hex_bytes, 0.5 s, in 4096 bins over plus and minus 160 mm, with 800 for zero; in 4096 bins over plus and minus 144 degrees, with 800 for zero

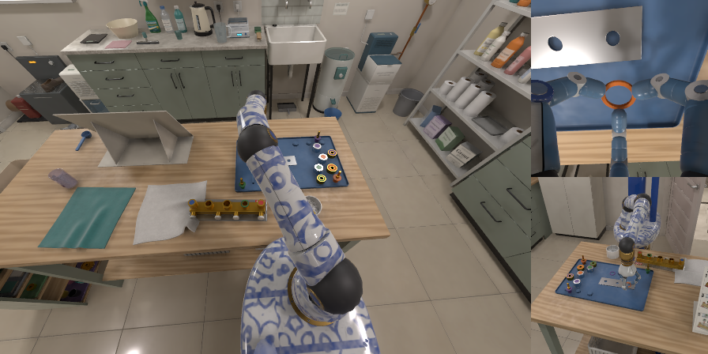R -35 654 638, -1 100 0, -88 -1 48, 31, tips 0 -25 132, 20 11 132, -21 11 132. Base. Head -4 54. Camera 1588, 0 81 59, 100 0 0

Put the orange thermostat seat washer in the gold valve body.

DD972B6C58027FE807E1D800800800800800800800800800800800800800800
